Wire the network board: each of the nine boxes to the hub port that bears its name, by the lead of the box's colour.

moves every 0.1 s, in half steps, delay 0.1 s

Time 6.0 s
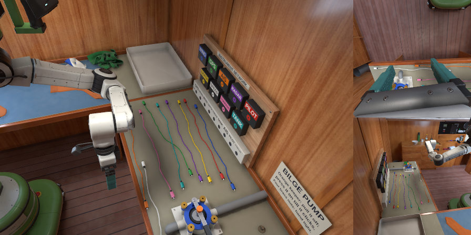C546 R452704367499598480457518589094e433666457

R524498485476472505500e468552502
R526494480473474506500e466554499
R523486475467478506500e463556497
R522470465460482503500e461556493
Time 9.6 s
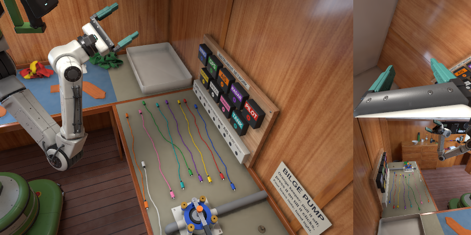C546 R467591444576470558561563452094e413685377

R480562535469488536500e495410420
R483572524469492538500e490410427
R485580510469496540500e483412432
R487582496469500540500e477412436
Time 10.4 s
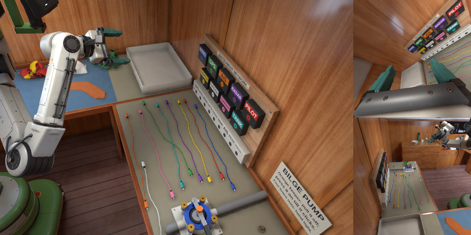C546 R461622449571537560529562427094e407649348

R497548450472512520500e461424463
R499536448474510514500e460426471
R503526447473508510500e460426473
R507518447474506505500e461428483
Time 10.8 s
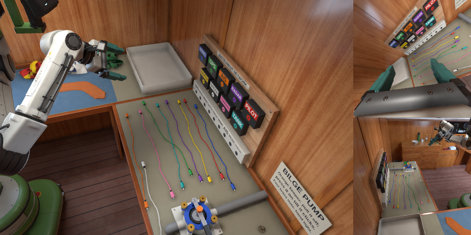C546 R461633439568558545514549414094e399633341

R509510448474504501500e462434485
R512504450475502497500e460440487
R512498454477500495500e463442493
R513496458479500495500e465446495
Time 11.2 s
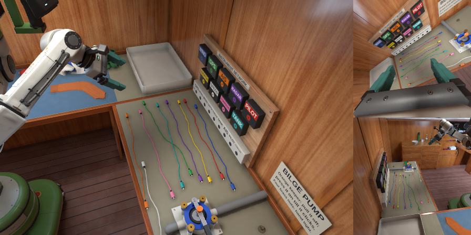C546 R462635428568566531510533406094e390619337

R513494460479500495500e467450496
R513492462481498494500e470456500
R512490466483498494500e472460500
R510490468483498496500e476464501
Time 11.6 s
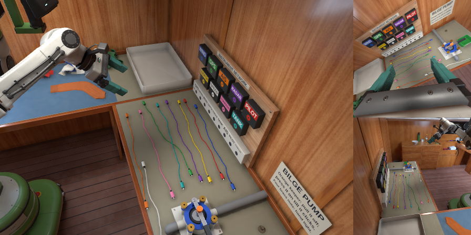C546 R465634419571568521512518402094e383609336

R508492473485498496500e478468503
R507492475487498496500e480472505
R505492479487498496500e484476502
R506494483490498497500e488480504
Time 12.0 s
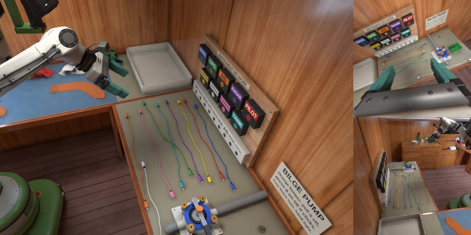C546 R467633413572567515514507401094e378602337

R504496485494500499500e490484503
R503496490496500499500e490488501
R501498494
R502500498498500500500
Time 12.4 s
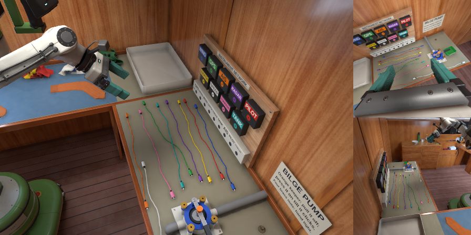C546 R468632410573567511515501401094e376598337

hold
hold
hold
hold
R498498500 B504498503
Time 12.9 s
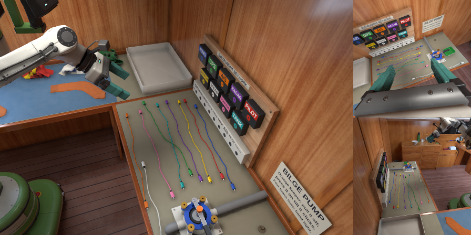C546 R468632410573567511515500401094e376598337

B511496507
B518494510
B523491514
B528489517
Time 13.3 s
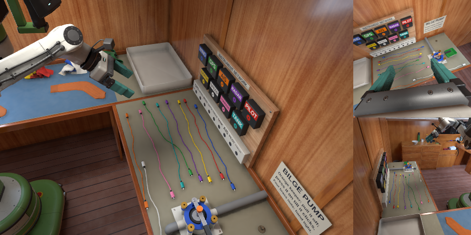C546 R473632412573567512517500401094e382598338

B532488520
B536487522
B538487523
B538486523
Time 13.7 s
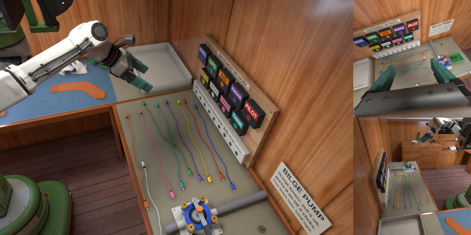C546 R487632421572567517522500403094e400598342

B538486523
B537487523
B534488521
B530489519
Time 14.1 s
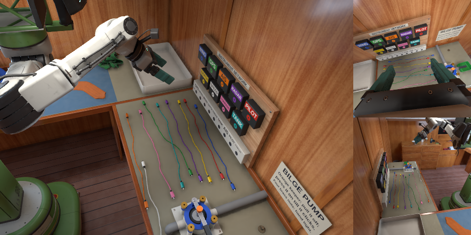C546 R503632433571567522529500404094e422598348

B525490515
B520492512
B514495508
B507498504
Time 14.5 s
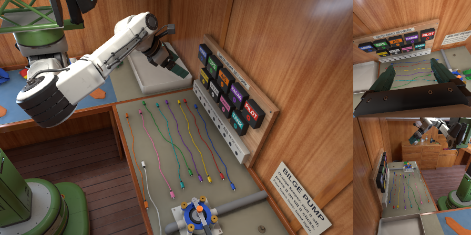C546 R514632441570567525534500406094e437598352

hold
hold
R500500500
hold
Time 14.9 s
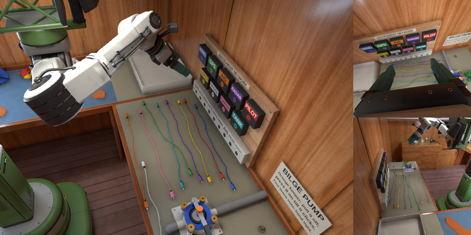C546 R515632443570567525534500406094e439598353

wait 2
R500502500
R500510500e500510500
R500520500e500520500
R500530500e500532500
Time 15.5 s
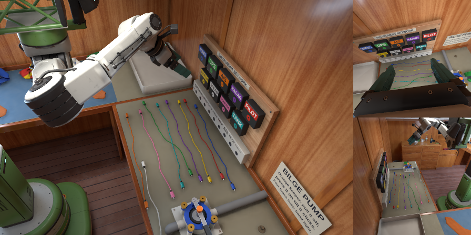C546 R515633443570567525534500406094e439599353

R500536500e500538500
R498546500e500544500
R498552500e502546498
R500542500e500540500
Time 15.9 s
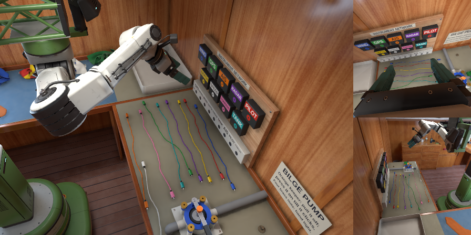C546 R515642443570567525534500406094e439606353

R500538500e500540500
R500540500e500542500
R500540500e500540500
R500540500e500540500
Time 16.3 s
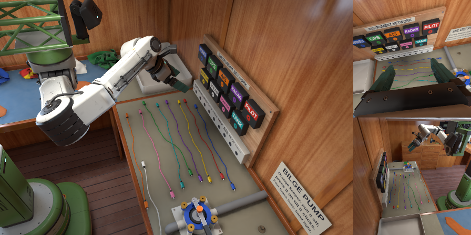C546 R515651443570567525534500406094e439615353

R500538500e500540500
R500538500e500540500
R498536500e500538500
R498538500e500538500
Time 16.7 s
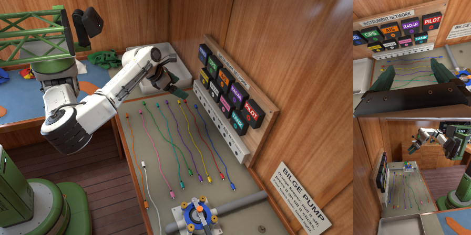C546 R515659443570567525534500406094e439624353

R500538500e500538500
R500538500e500538502
R500540500e500540500
R500538500e500540500
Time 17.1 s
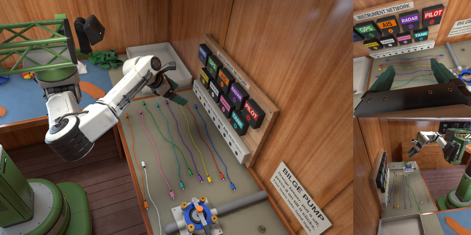C546 R515668443570567525534500406094e439632353

R500540500e500540500
R500540500e500540500
R500540500e500540500
R500536500e500540500
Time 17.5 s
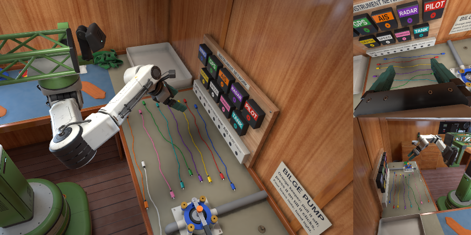C546 R515676443570567525534500406094e439640353

R498538500e500540500
R498538500e500538500
R500536500e500536500
R500534500e500536502
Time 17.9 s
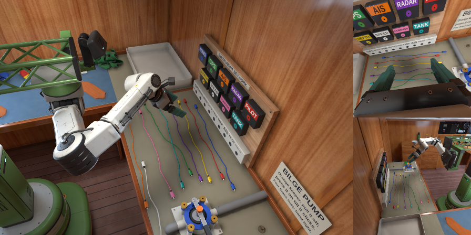C546 R515684443570567525534500406094e439649353

R500528502e500536502
R500520500e498528502
R500510500
hold
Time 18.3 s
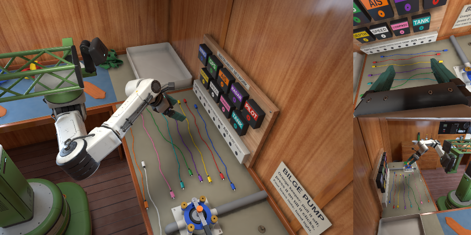C546 R515690443570567526534500406094e439656353

hold
hold
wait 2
E489493
E466478
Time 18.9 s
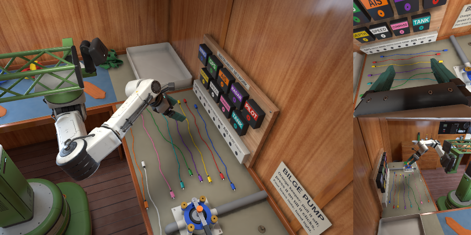C546 R515690443570567525534500406094e439656353

E443462
E435457
E449466
hold
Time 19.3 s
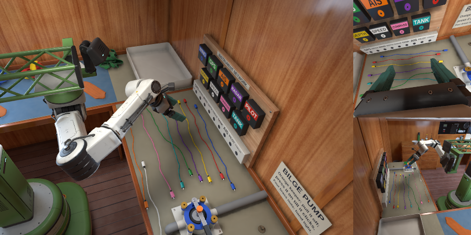C546 R515690443570567525534500406094e439656353

hold
hold
hold
hold
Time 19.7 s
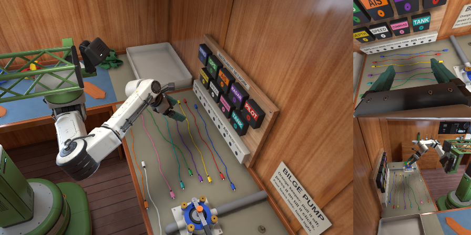C546 R515690443570567525534500406094e439656353

hold
R500512518500494500460
R500528539502488498460
R503548567503478497460
R502564584503472497500
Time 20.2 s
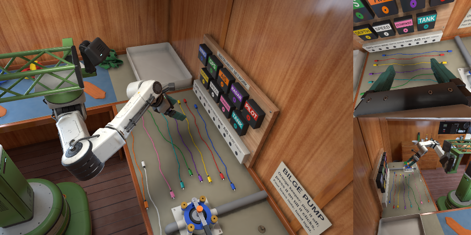C546 R515694448569566530540500408092e442658354

R503572596503468497460
R503572596503468497462
R503570596503468497500
R501570596503468497500
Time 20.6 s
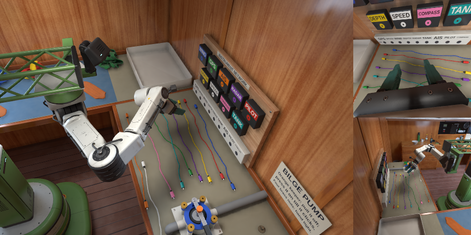C546 R516709468561564546560501420056e457668360

R501570596503468495500e562554548
R501572594503468495500
R501572594503468497500
R501570594503468497500
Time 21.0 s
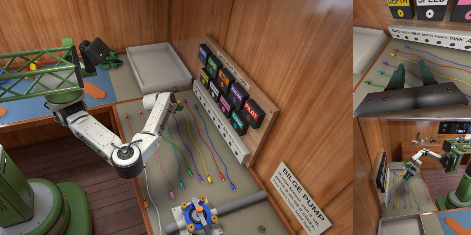C546 R516724488550562561577501436040e470680370

R500570592503468497500
R502570592503468497500e544542568
R510570590503470497500e542534570
R520566590503472497500e542526577
